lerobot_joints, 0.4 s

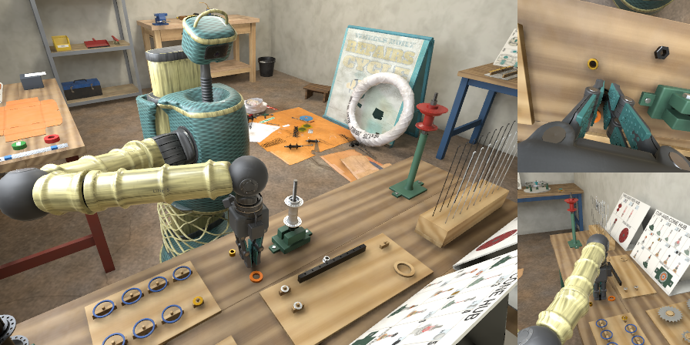R joints 124 60 72 114 -70 -94 -112, 639 -297 28, 1 1 -100, 27 96 1, 11. Torso joints 274. Base. Camera 1081 -671 622, -63 57 -52, 67 74 0
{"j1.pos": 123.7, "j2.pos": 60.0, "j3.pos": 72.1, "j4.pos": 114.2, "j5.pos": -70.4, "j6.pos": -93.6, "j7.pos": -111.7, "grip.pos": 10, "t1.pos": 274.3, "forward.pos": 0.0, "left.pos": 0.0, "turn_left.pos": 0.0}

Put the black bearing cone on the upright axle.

{"j1.pos": 124.1, "j2.pos": 59.9, "j3.pos": 72.2, "j4.pos": 114.0, "j5.pos": -70.0, "j6.pos": -93.9, "j7.pos": -111.8, "grip.pos": 6, "t1.pos": 274.5, "forward.pos": 0.0, "left.pos": 0.1, "turn_left.pos": 0.0}
